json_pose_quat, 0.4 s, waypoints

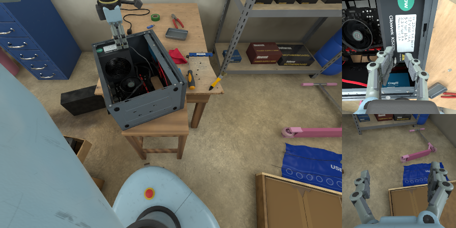R 526 -268 615, 83 21 -52, 36 -91 21, 104. L 375 576 619, -2 2 -100, 44 90 1, 24. Camera 127 47 979, 36 36 -86, 70 -71 0
{"right": {"position": [0.526, -0.268, 0.615], "rotation": [0.002, -0.844, -0.213, -0.492], "gripper": 0.104}, "left": {"position": [0.375, 0.576, 0.619], "rotation": [0.011, -0.226, -0.974, -0.008], "gripper": 0.024}}

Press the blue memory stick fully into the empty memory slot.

{"left": {"position": [0.371, 0.577, 0.655]}}
